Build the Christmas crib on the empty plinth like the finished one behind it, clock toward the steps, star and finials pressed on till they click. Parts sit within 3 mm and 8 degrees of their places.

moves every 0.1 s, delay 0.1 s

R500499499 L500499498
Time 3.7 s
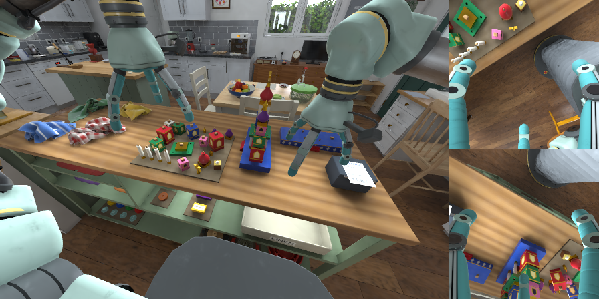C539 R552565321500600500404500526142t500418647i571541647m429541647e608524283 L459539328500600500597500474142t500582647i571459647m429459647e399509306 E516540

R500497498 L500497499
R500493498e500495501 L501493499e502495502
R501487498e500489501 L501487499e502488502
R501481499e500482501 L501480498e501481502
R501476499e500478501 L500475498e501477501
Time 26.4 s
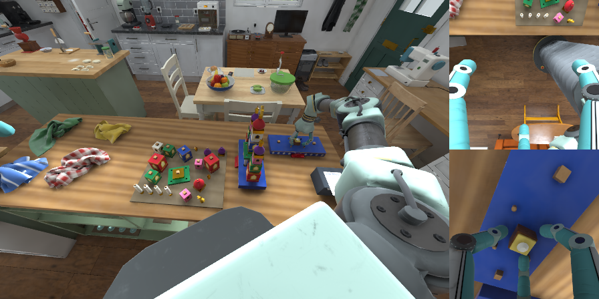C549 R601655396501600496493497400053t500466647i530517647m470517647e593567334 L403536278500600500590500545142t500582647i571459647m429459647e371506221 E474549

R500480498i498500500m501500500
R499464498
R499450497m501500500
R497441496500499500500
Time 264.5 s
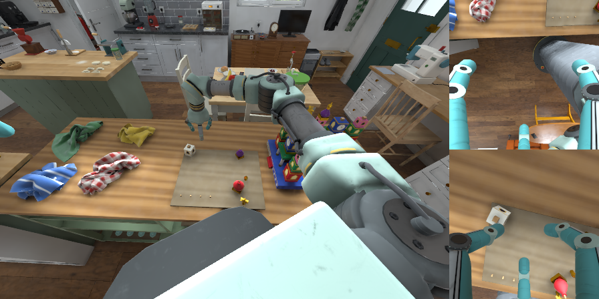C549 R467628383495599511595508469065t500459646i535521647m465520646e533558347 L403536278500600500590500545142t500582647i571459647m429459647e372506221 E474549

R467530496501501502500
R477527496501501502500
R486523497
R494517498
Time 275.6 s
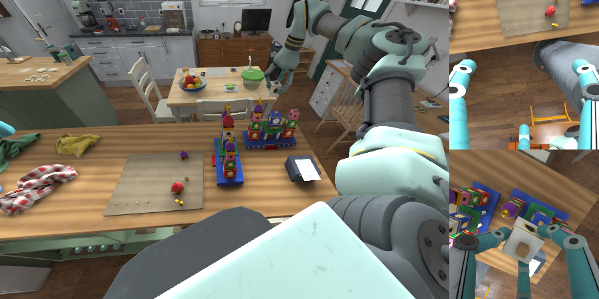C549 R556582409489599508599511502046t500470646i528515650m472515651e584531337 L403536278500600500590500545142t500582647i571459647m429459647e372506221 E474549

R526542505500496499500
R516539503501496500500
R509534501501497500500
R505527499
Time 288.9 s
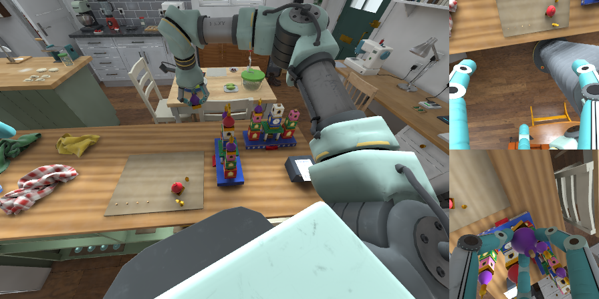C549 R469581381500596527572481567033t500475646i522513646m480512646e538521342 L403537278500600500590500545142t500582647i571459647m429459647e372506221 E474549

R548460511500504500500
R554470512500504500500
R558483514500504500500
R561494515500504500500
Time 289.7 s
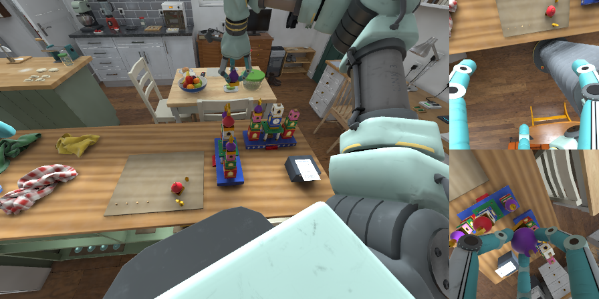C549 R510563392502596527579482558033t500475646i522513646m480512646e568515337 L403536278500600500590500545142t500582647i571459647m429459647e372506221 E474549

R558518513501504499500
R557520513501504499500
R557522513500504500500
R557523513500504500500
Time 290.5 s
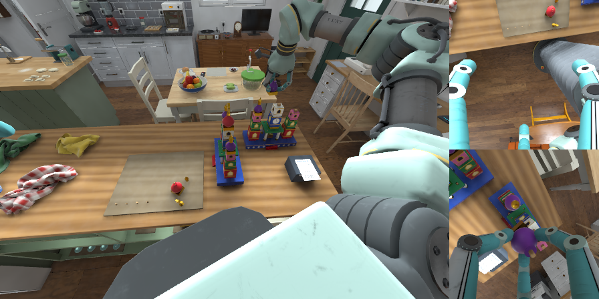C549 R550578403505596527584482550033t500475646i522513646m480512646e593529331 L403536278500600500590500545142t500582647i571459647m429459647e372506221 E474549

R555523513500504499500
R555524512500504499500
R550526511501504500500
R545527510501504500500
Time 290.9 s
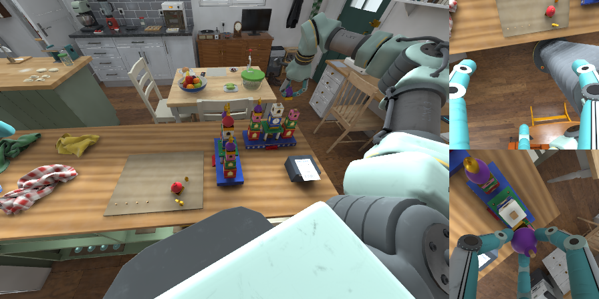C549 R573589409506596527587482546033t500475646i522513646m480512646e599535329 L403536278500600500590500545142t500582647i571459647m429459647e372506221 E474549

R536527507501503500500
R526525505501503500500
R516522502
R508518501
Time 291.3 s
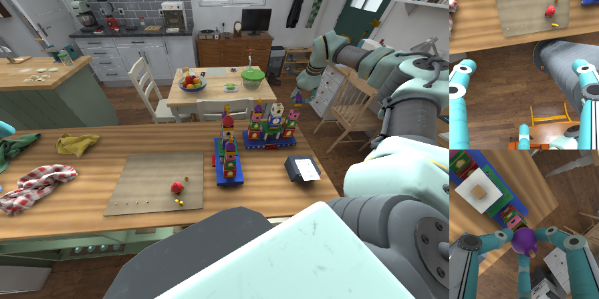C549 R588600413507596527589482542033t500475646i522513646m480512646e602541328 L403536278500600500590500545142t500582647i571459647m429459647e371506221 E474549

R503510499
hold
R499499498
hold
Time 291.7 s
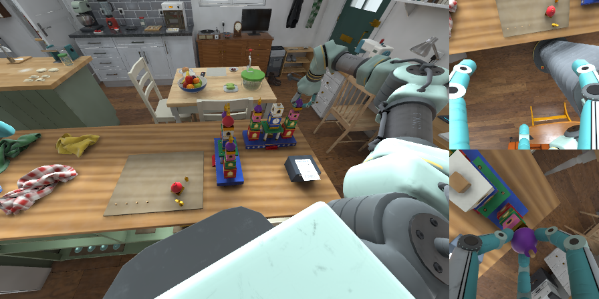C549 R590605414507596527589482541033t500475646i522513646m480512646e602544328 L403536278500600500590500545142t500582647i571459647m429459647e371506221 E474549

R499498498
hold
Ri480489490m518489491
R498498498
R497497497
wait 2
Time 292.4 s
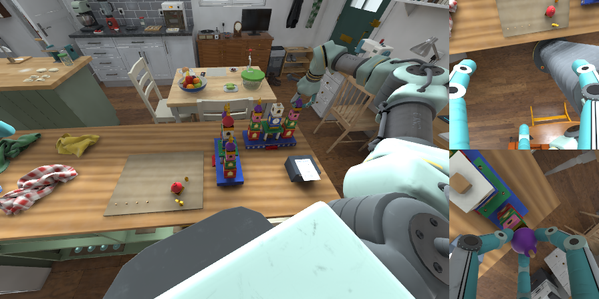C549 R590605413507596527589482541033t500475646i522513646m480511646e602544328 L403536278500600500590500545142t500582647i571459647m429459647e371506221 E474549

hold
R500500498499500499500
R500502498
R499503498
R499503497500499500500
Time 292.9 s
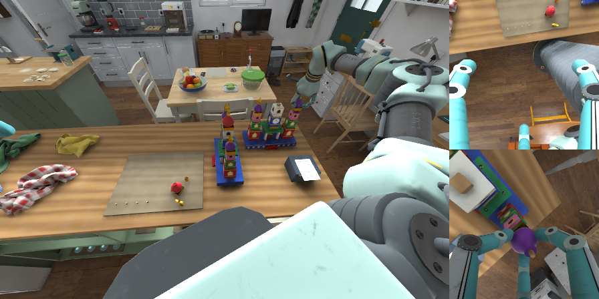C549 R590606413508596527589481541033t500475646i522513646m480511646e602544329 L403536278500600500590500545142t500582647i571459647m429459647e371506221 E474549

R499504498
R500506498
R500506498
R499504498
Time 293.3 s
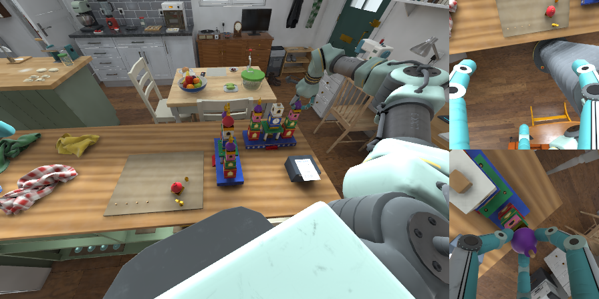C549 R590608413508596527589481542033t500475646i522513646m479511646e602545329 L403536278500600500590500545142t500582647i571459647m429459647e372506221 E474549

R499501498
hold
hold
hold
hold
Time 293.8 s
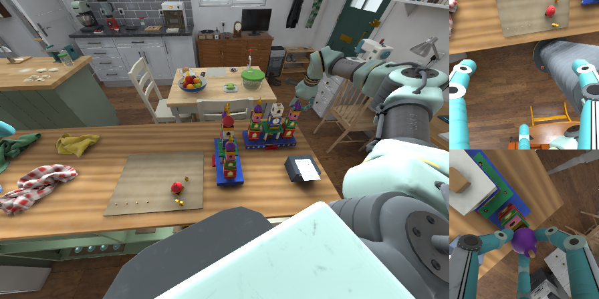C549 R590609413508596527589481542033t500475646i522513646m479511646e602545329 L403536278500600500590500545142t500582647i571459647m429459647e372506221 E474549

hold
R500499498
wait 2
Rt500508497i490494495m509495496
Rt500499500i499500500m501500500
Rt500498500i501501500m499501500
Rt500497500i502501500m498501500
Rt500497500i503502500m497502500
Rt500492500i507504500m491505500
Rt500490500i511506500m489507500
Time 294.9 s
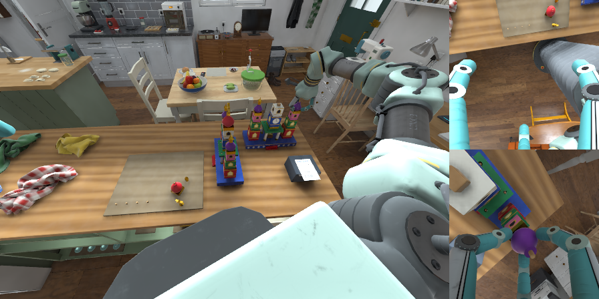C549 R590610413508596527589481542039t500471646i525514646m477513646e602545329 L403536278500600500590500545142t500582647i571459647m429459647e372506221 E474549

Ri509505500
Rt500495500i505503500
hold
R498492498
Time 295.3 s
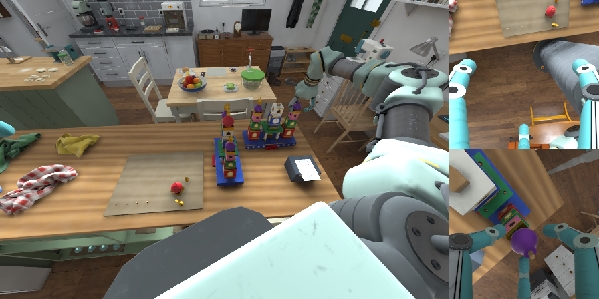C549 R590610413508596527589481542061t500462646i534520646m467519646e602545329 L403536278500600500590500545142t500582647i571459647m429459647e372506221 E474549

R496481496m499500500
R488469492
R478461485
R467458479499499500500
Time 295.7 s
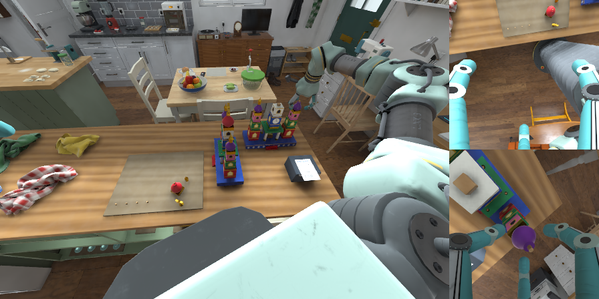C549 R588604412508596527589481542063t500461646i534520646m466520646e603543328 L403536278500600500590500545142t500582647i571459647m429459647e371506221 E474549

R460461474499498500500
R455466472499496500500
R452470471499496500500
R451472471498495500500
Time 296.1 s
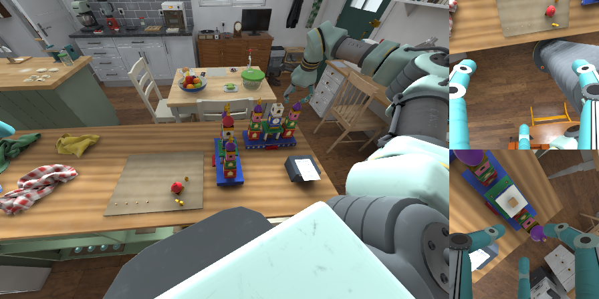C549 R575591404507596526588482544063t500461646i534520646m466520646e604537326 L403536278500600500590500545142t500582647i571459647m429459647e372506221 E474549

R451473470498496500500
R451474469498496500500e486480505
R451473469499496501500
R450474469498495500500
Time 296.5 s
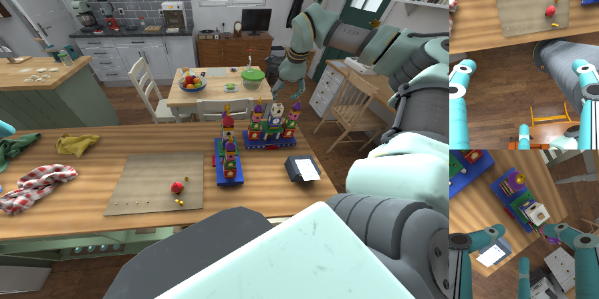C549 R559582395506597525586482549063t500461646i534520646m466520646e601531327 L403536278500600500590500545142t500582647i571459647m429459647e372506221 E474549

R450474469498495500500
R450476469498496500500
R450477470499496501500
R449480469499496501500
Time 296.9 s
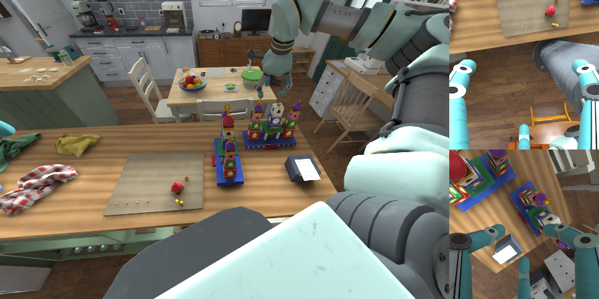C549 R540573383505597524582483554063t500461646i534520646m466520646e594523329 L403536278500600500590500545142t500582647i571459647m429459647e372506222 E474549

R449483469499496500500
R448487468498496500500
R447490468498495500500
R447494467498495500500
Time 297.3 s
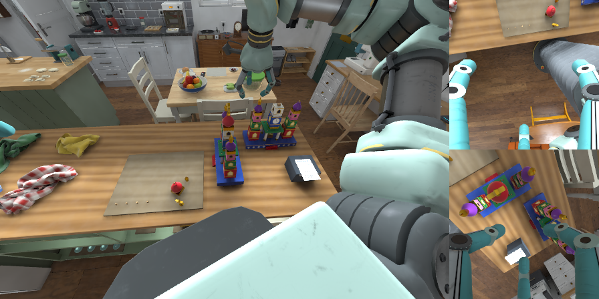C549 R519565371503597523579484559063t500461646i534520646m466520646e583517332 L403536278500600500590500545142t500582647i571459647m429459647e372506221 E474549

R447498467499496500500
R448504468499496501500
R449511468499496501500
R452519470498495501500
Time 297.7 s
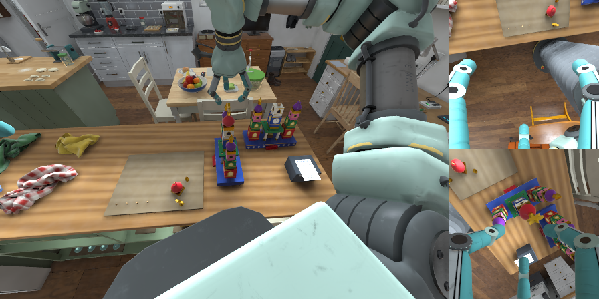C549 R499565359502598521576484563063t500461646i534520646m466520646e568513336 L403536278500600500590500545142t500582647i571459647m429459647e372506221 E474549

R455527472498495500500
R459534474498495500500
R462541476499496500500
R466545479499496501500
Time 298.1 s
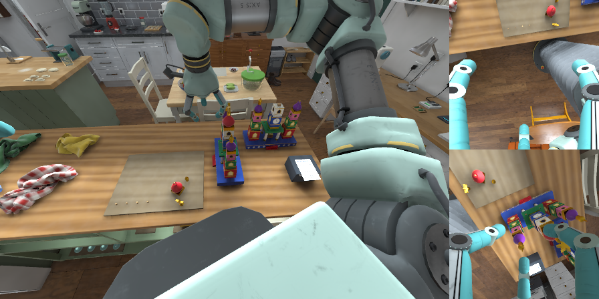C549 R482574348501598519572486568063t500461646i534520646m466520646e551516341 L403536278500600500590500545142t500582647i571459647m429459647e372506222 E474549

R469548480499496501500
R472549481499496501500
R472550481499496500500
R472550482499495500500
